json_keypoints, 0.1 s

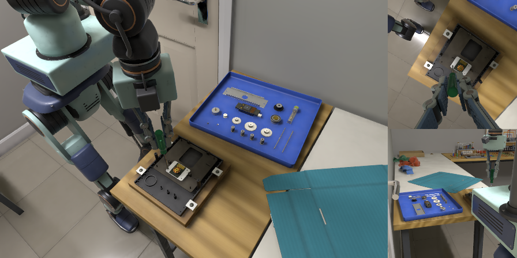R 431 -98 162, 1 -1 -100, 71 70 0, 16. Base. Camera 701 -335 585, -39 52 -75, 84 54 -6
{"arm": {"points": [430.5, -97.2, 281.6, 418.4, -110.9, 161.6, 444.2, -85.7, 161.6]}, "base": [0.0, 0.0, 0.000]}

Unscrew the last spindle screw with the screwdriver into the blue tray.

{"arm": {"points": [431.1, -99.1, 285.6, 425.0, -106.8, 165.6, 438.2, -91.7, 165.6]}, "base": [0.0, -0.1, 0.000]}
